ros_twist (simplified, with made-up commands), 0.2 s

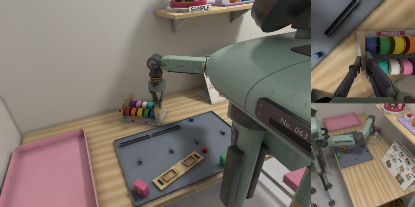R 774 123 90, -2 -1 -100, 60 80 -1, 10. Base. Camera -148 392 668, 83 -23 -51, -30 -95 -7

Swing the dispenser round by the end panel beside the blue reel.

twist: {linear: {x: -0.035, y: 0.057, z: -0.001}, angular: {x: 0.01, y: 0.05, z: -0.44}}
gripper: {position: 0.000}
cmd_vel: {linear: {x: 0.000, y: 0.000}, angular: {z: 0.00}}
